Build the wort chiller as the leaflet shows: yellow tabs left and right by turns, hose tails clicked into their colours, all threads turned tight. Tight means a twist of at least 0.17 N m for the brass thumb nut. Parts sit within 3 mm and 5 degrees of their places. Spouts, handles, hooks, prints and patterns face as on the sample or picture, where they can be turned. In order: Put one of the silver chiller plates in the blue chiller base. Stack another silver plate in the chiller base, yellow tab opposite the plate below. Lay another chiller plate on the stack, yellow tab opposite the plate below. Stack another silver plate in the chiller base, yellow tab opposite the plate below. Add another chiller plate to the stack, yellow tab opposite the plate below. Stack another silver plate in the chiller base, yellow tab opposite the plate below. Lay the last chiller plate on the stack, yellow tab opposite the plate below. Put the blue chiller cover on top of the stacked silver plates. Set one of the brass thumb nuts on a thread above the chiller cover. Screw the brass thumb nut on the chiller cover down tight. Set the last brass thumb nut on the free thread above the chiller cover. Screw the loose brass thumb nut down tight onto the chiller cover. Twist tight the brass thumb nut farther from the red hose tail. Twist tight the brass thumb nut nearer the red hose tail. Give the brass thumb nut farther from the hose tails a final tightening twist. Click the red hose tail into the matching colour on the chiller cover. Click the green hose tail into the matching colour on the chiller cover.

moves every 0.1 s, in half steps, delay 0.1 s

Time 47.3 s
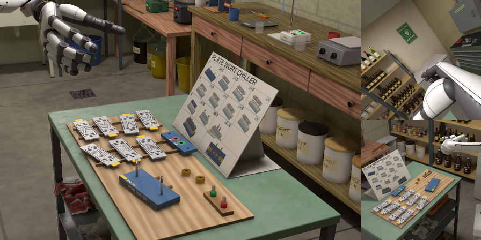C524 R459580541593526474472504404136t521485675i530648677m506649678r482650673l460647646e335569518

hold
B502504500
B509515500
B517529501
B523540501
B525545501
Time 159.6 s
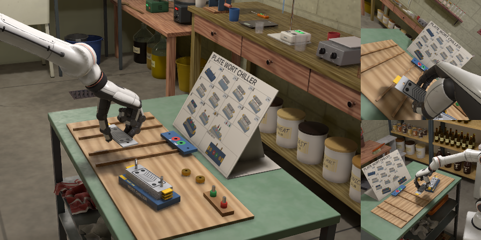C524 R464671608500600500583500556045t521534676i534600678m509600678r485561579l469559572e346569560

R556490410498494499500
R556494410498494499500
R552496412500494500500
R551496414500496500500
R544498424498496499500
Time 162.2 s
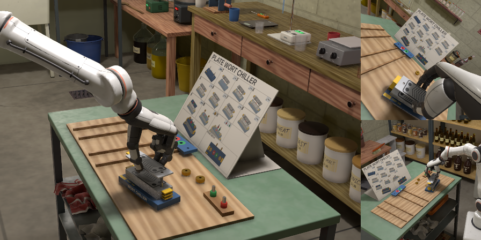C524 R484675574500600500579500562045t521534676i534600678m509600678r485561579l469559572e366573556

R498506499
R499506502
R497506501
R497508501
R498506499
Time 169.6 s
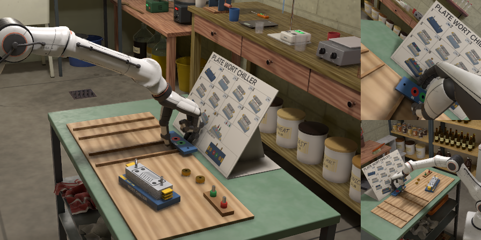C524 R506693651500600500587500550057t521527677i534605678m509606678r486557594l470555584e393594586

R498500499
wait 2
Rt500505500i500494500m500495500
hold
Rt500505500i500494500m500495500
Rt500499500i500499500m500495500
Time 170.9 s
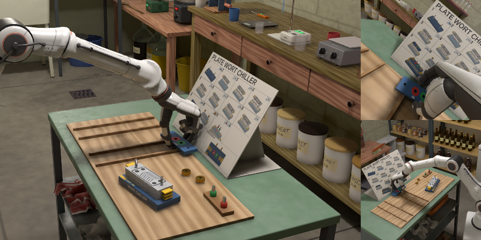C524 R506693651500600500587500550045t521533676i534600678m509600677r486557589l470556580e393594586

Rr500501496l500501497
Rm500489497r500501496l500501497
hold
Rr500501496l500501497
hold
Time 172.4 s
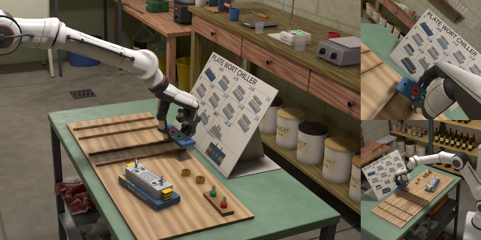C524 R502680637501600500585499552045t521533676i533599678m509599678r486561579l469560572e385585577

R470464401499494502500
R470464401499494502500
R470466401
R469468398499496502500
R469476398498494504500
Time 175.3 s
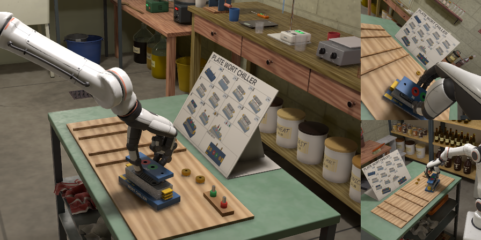C524 R484677576500600500579500562045t521533676i533599678m509599678r486561579l469560572e366573556

R498504499
hold
hold
hold
R499498502
R499502502
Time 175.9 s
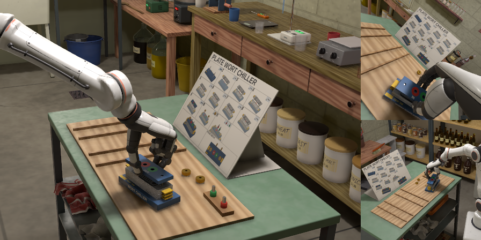C524 R484678576500600500579500562045t521533676i533599678m509599678r486561579l469560572e367574556

R498506499
R498508499
R498508499
R497508501
R497506501
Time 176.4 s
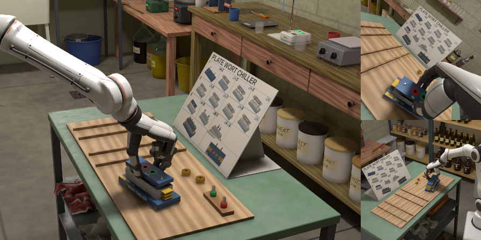C524 R484681576500600500579500562045t521533676i533599678m509599678r486561579l469560572e368574556

R497506501
R498506499
R498506499
R498504499
hold
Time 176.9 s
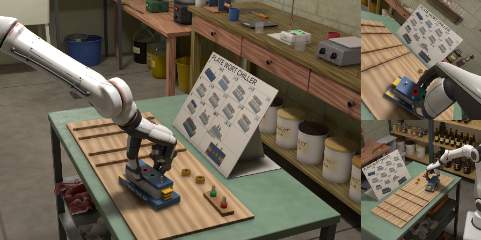C524 R484683576500600500579500562045t521533676i533599678m508599678r486561579l469560572e369574556

Rt502534490
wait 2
Rt501517496i499491498m500492498
Rt501500500i500499500m500499500
Rt500499500i500501500m500501500
Rt500499500i500502500m500502500
Rt500499500i500502500m500502500
Rt500498500i500503500m500503500
hold
Rm500501500r500499502l500499502
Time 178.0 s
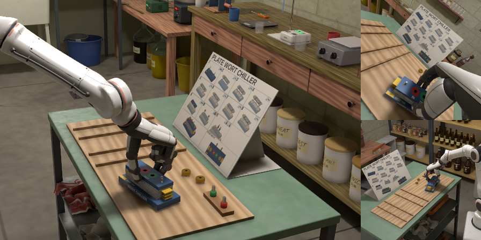C524 R484683576500600500579500562054t521529677i533603678m509604678r486561579l469560572e369574556

Rl500500504
Rt501501500r500497508l500498505
Rr500498505l501497508
Rr500496506
Rr500497505l501500504
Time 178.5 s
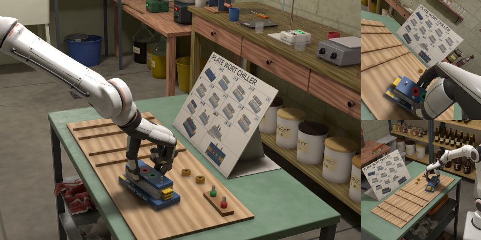C524 R484683576500600500579500562053t521529677i533604678m509603678r486558587l469556581e369574556

R498488499l501500502
R498470499r500500503l501500502
R498458499r500501502
R497456501r500501502l500499501
R499464502r500501502l500499501
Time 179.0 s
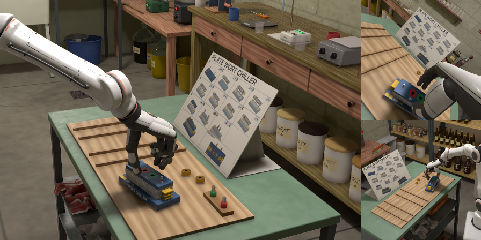C524 R484674576500600500579500562053t521529677i533604678m509603678r486556593l469556584e366573556

R500472500
R498484499
hold
hold
hold
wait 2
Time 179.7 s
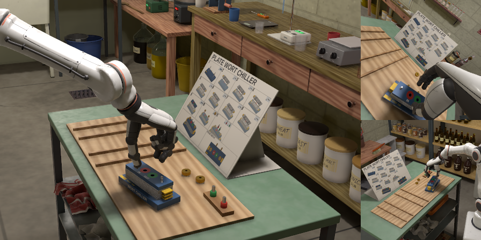C524 R484672576500600500579500562053t521529677i533604678m509603678r486557594l469555585e365573556

R499500502
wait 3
Rt500499500i500502500
Rt500489502i498513502m499486492
Rt499474502i494529502m498465467
Rt500467501i492532500m499464446
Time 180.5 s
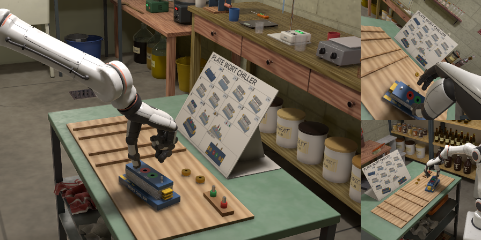C524 R484672576500600500579500562068t521511679i529626681m504575655r486557594l469555585e365573556

Rt500467497i492526497m504477443
Ri494517496m502495467
Rm500497488
Rm500499494
hold
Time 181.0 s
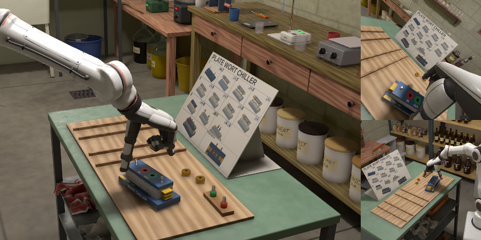C524 R484672576500600500579500562098t521485675i522646677m509561609r486557594l469555585e365573556

R500500500500502500500t500505501i499498500
R509498509500510500500t500511501i499492501
R522496523498522499500t500515501i499488501
R534498534498532499500t500513500i500493499
R538504540498536499500t500511500i500496498
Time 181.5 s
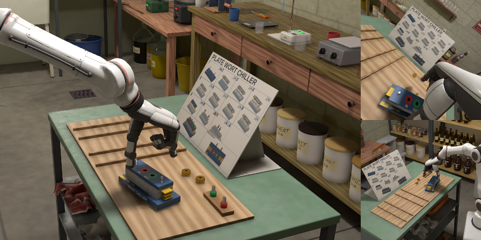C524 R489672580499600500587501549075t521500677i521632679m509562606r486557594l469555585e366573558

R540508541498538499500t500512500i500495499
R538508540499536497500t500513500i500490500
R539508538499534497500t500511500i500489500
R537512537499534497500t500510500i500489500
R538514540497536496500t500510500i500489500
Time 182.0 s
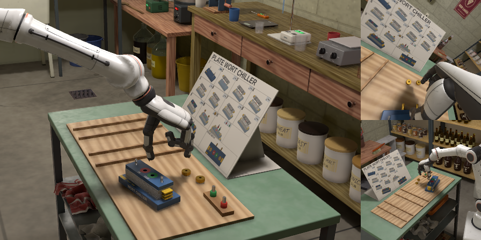C524 R501675591499600501599501514049t521519677i521617678m509562606r486557594l469555585e373576563

R538516540497536496500t500509500i500489500
R541520539497536496500t500509500i500488500
R541528539499538497500t500509500i500488500
R533530533499532497500t500509500i500488500
R522530523498522499500t500503500i500494500
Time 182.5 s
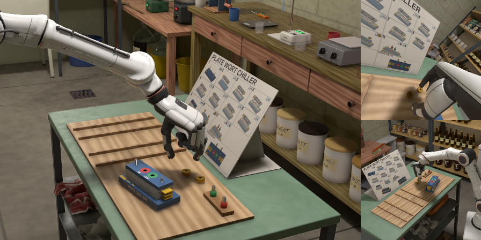C524 R511682601499600501599501483028t521532677i521601678m509562606r486557594l469555585e384583572

R511524510498510499500t500503500i500495500
R501516503i500496499
R496508498499500497500t501512498i501486497m500500497r500501498l501501498
Rt500502500i499499500m500501500r500501500l501500500
Rt501508498i501493498m500500499r500500499l501500499
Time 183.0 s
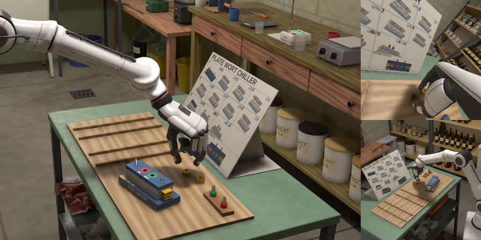C524 R512686602500600500598500479014t522541676i522590677m509562604r486557592l470556584e387586574

Rt499496501i499506501m500500502r500500501l500500501
Rt500497501
Rl500500501
hold
hold
R496512498
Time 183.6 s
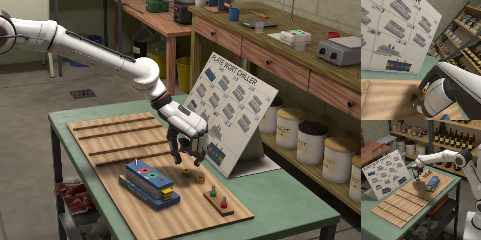C524 R512686602500600500598500479020t521537677i522595678m509562606r486557593l470556585e387586574

R495526497
R495530497
R498522499
R498516499
R498512499
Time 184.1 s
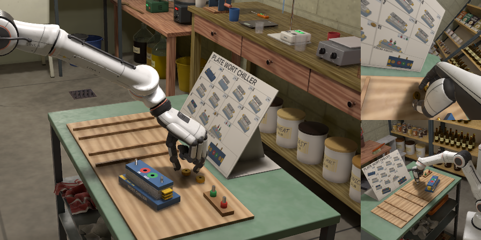C524 R512692602500600500598500479020t521537677i522595678m509562606r486557593l470556585e389587574

R498506499
hold
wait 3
Rt500507500i500496500
hold
Rt500507500i500496500
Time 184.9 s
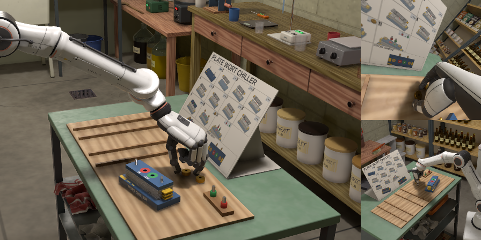C524 R512694602500600500598500479014t522542677i522593678m509562606r486557593l470556585e389587575

Rt500506500i500496500
Rt500505500i500496500
Rt500501500i500499500
Rt500506498i500494498m500500498r500500499l500500499
Rt501511496i502489496m500499495r500500496l501500496
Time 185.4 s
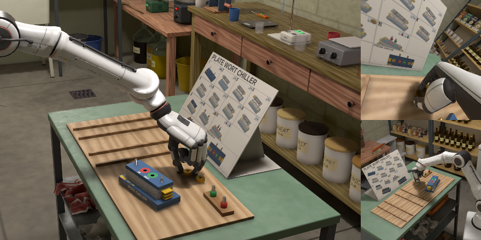C524 R512694602500600500598500479009t522546677i522590678m509562605r486557593l470556584e389587575

Rt501515495i502485496
Rm500500495r500500496l501501496
Rm500500495r499500496l501501496
Rr499500496
Rm500500496r500501496l500501497
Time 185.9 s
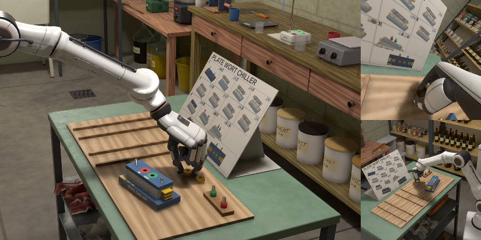C524 R512694602500600500598500479007t522547676i522590678m509561597r486557587l470557578e389587575

Rm500500496r500501496l500501497
hold
R496486498i502486496m500500496r500501496l500501497
R493464496
R478444491500504500500m500501497r499502498l500501498
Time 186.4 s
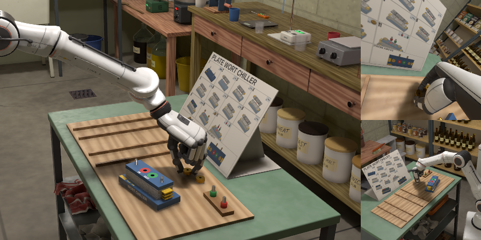C524 R511691602500600500598500479007t522547676i522590678m509561591r486558581l469558574e388586574

R455434483500506500500
R435432478500508500500m500502498r499502499l500501499
R423434471500510500500
R417444468499510502500
R416454467499510502500
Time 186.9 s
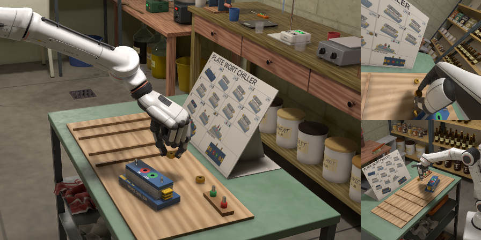C524 R492673594502600500595499470009t522547676i522590678m509564589r485560580l469560572e368575568

R418470471499510502500
R424482472498510504500
R438492477500508504500
R451498481500506504500
R466504487498506504500
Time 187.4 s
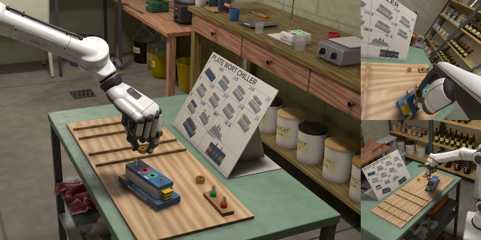C524 R476670588501600501593499463009t522547676i522590678m509564589r485560580l469560572e352570563

R483512493
R496512498499500502500
R498506499
hold
hold
hold
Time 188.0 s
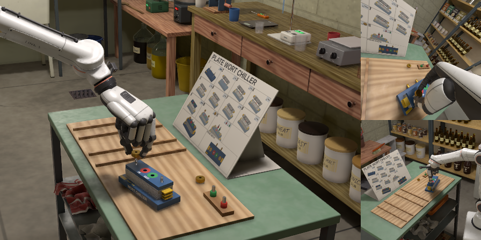C524 R474672588500600500593500462009t522547676i522590678m509564589r485560580l469560572e351570562

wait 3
R500500500
R501502503
R498504504
R499506502
R498506499
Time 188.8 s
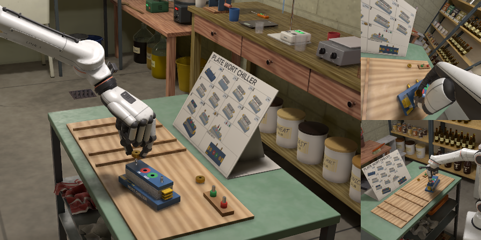C524 R474673588500600500593500462009t522547676i522590678m509564589r485560580l469560572e352570563

R498506499
R498506499
R498506499
R498506499
R498506499
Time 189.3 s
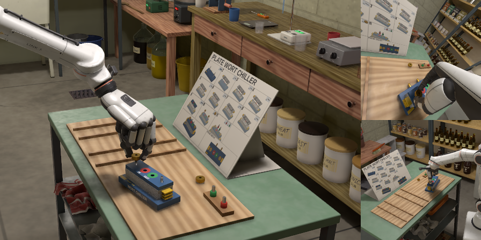C524 R474675588500600500593500462009t522547676i522590678m509564589r485560580l469560572e353570563

R500508500
R500506500
R498506499
R498506499
hold
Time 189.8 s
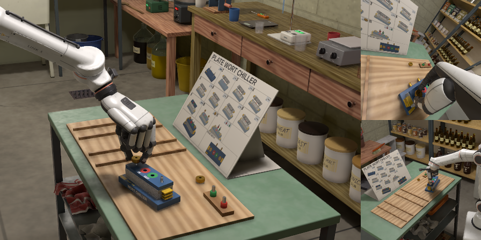C524 R474677588500600500593500462009t521547676i522590678m509564589r485560580l469560572e354570563

R498500499
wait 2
Rt501506498i501494498m500500502r500500501l500500501
Rt500496500i500504500m500500503r500499503l500499502
Rt498496500i502505500m500499504r500499504l501499503
Rt492498500i508502500m500499504l501499503
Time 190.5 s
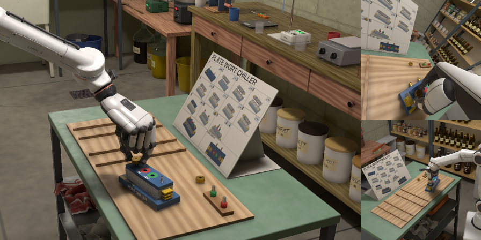C524 R474677588500600500593500462012t521545676i522592678m509563591r486559582l468559574e354570563

Rt485503500i514497500r500500503
Rt483508500i515492500m500500503l501500502
Rt488509500i510491500r500499502
Rt498510500i502491499m500500502r500499502l500500502
Rt507512499i496489498
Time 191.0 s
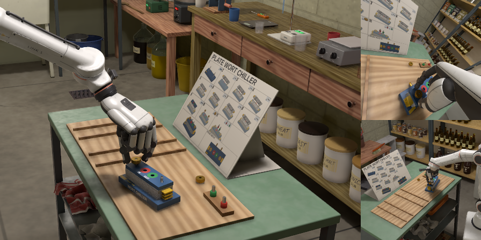C524 R474677588500600500593500462002t502551677i540585678m509563596r486559586l469559577e354570563

Rt511513498i494487496m500500501
R500500500t512508499i495491497m500500501r500500501
Rt512507499i495492497
Rt513508499i494492497m500500501
Rt514509498i494492497
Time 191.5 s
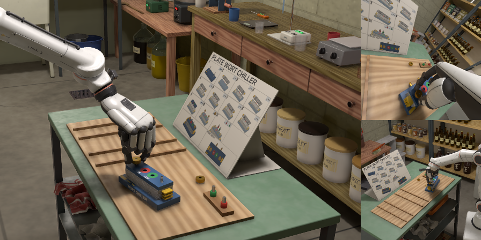C524 R474677588500600500593500462000t507552677i536584678m509563597r486558588l469558579e354570563

Rt514510497i493492496r500500501l501500501
Rt514511496i493491496
Rt513512496i493489496
Rt512513495i495488496
Rt510514495i497487496m500500501
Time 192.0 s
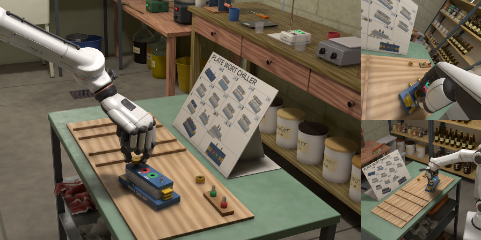C524 R474677588500600500593500462008t518546677i524589678m509563598r486558588l469558580e354570563

Rt504500499i498502500
Rt501497500i499505500
Rt500496500i500505500
Rt495498500i505502500
Rt488502500i512498500
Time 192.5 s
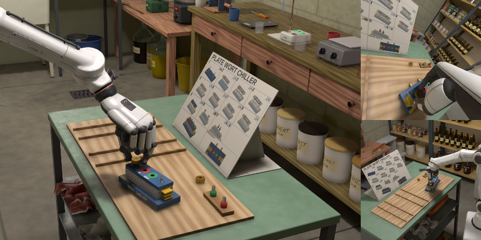C524 R474677588500600500593500462014t520543677i522594678m509563599r486558588l469558580e354570564

Rt484507500i516494500
Rt486509500i514492500
Rt494510499i505491499
Rt504511499i498489498
Rt510513498i493487496
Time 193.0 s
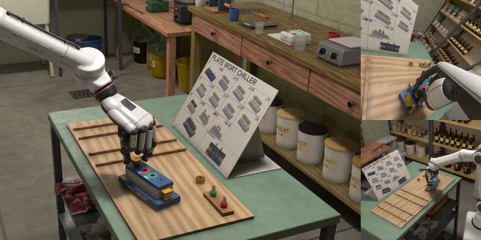C524 R474678588500600500593500462000t502552676i540584678m509563599r486558588l469558580e354570563

Rt512509500i494491498
Rt512508499
Rt512508498i495492497
Rt512509497i494492496
Rt513510497i494492496
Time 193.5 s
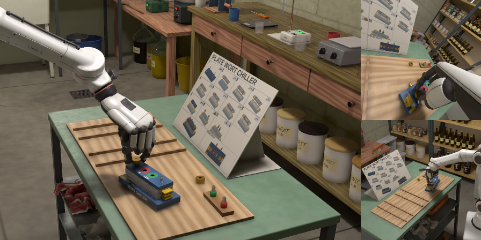C524 R474677588500600500593500462002t508550677i534585678m509563599r486558588l469558580e354570563

Rt513511496i493491496
Rt513512496i493490496
Rt512513496i494489496
Rt511514496i496488496
Rt504500499i497501500
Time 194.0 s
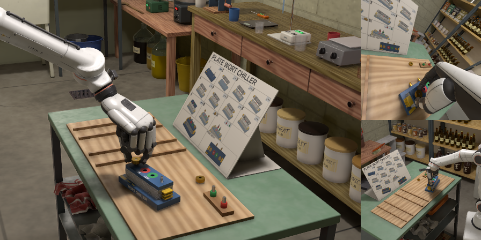C524 R474678588500600500593500462009t519546677i523589678m509563599r486558588l469558580e354570563

Rt502498499i499503500
Rt501496499i500505500
Rt498498500i503503500
Rt491500500i509500500
Rt484505500i514495500
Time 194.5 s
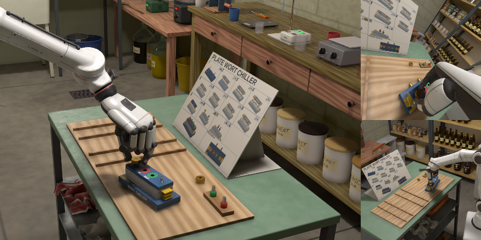C524 R474677588500600500593500462015t520542676i524594678m509563599r486558588l469558580e354570563

Rt483509500i515492500
Rt490510500i509491500
Rt501511499i501490498
Rt509513499i495488497
Rt511513498i493488496
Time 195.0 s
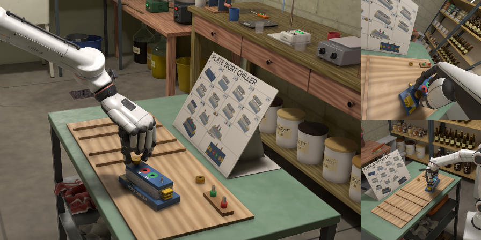C524 R474678588500600500593500462000t504554676i539581677m509563599r486558588l469558580e354570563

Rt512508500i495492498
Rt512507499i495493497
Rt513508498i495492497
Rt514509497i494492496
Rt514510496i493491496
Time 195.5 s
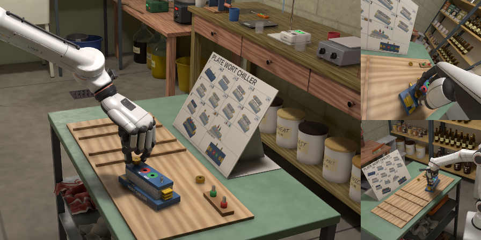C524 R474677588500600500593500462002t508550677i534585678m509563599r486558588l469558580e354570563

Rt514511496i493491496
Rt513512496i493489496
Rt512514496i495488496
hold
Rt503500499i498502500
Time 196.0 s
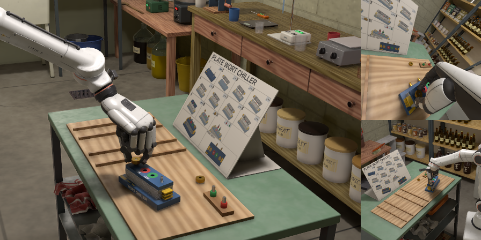C524 R474678588500600500593500462009t521546677i522589678m509563599r486558588l469558580e354570563

Rt500496499i499505500
Rt499496499i501505500
Rt493499500i506502500
Rt486503500i513497500
Rt483508500i516492500
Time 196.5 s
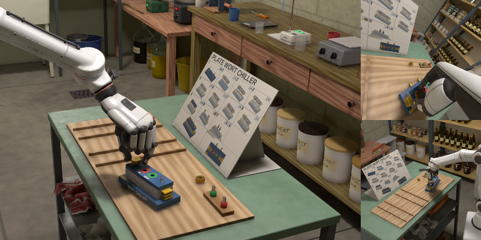C524 R474677588500600500593500462014t514543677i529593678m509563599r486558588l469558580e354570563

Rt487510500i512491500
Rt497510500i504491499
Rt506512499i497489498
Rt511513498i494487496
Rt512509499i494491497
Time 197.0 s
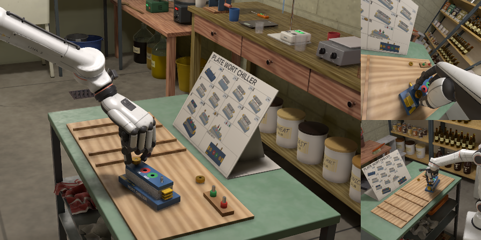C524 R474678588500600500593500462000t504554677i539582678m509563599r486558588l469558580e354570563

Rt512508499i495492497
Rt512508499i494492497
Rt513509498i494492497
Rt514510497i493492496
R498500499t514511496i493491496
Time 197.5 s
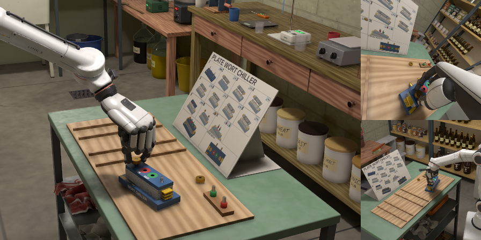C524 R474677588500600500593500462004t510549677i532586678m509563599r486558588l469558580e354570563

Rt513512496i493490496
Rt512513495i495488496
Rt510514495i496487496
Rt503500499i497501500
Rt501497500i499504500
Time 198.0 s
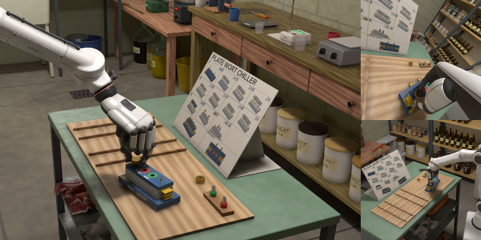C524 R474678588500600500593500462008t521546677i522589678m509563599r486558588l469558580e354570563

Rt500496500i500505500
Rt496498500i504503500
Rt489501500i510499500
Rt483506500i515494500
Rt484509500i514492500
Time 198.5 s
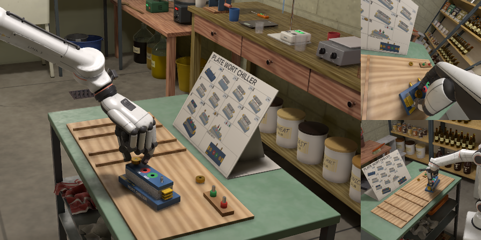C524 R474678588500600500593500462011t510545677i533592678m509563599r486558588l469558580e354570563

Rt493509499i508492499
Rt503511499i500490498
Rt509513498i494487497
Rt510513498i493488497
Rt512508499i495492497
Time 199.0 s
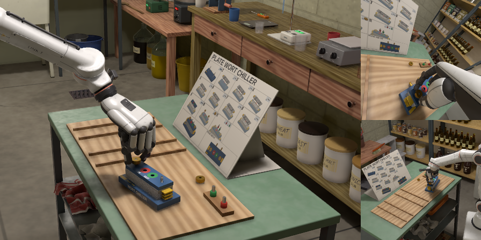C524 R474678588500600500593500462000t504554676i537582678m509563599r486558588l469558580e354570563

Ri495492497
Rt513508498i494492496
Rt513509497i493492496
Rt513510496i493491496
Rt514511496i494490496
